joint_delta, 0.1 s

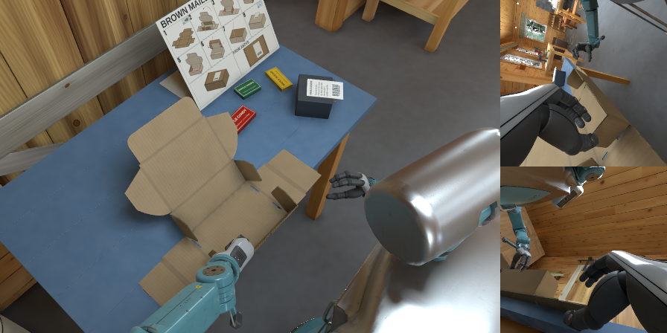R joints -4 22 6 64 158 -99 -128, 345 -268 808, 59 81 1, -1 -1 100, 55, tips 15 12 124, 21 82 125, 4 82 126. L joints 135 45 -147 138 24 -18 35, 409 120 921, 48 -2 -88, 3 100 -1, 22, tips 15 -28 124, 21 -65 125, 4 -65 125. Torso joints 260. Base. Camera 151 387 1823, 35 -45 -82, -77 -64 3

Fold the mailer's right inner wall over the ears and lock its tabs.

R607459515291452376468501t500500500i500500500 L477502506493484488500501t500500500i500501500m500500500 B500500500
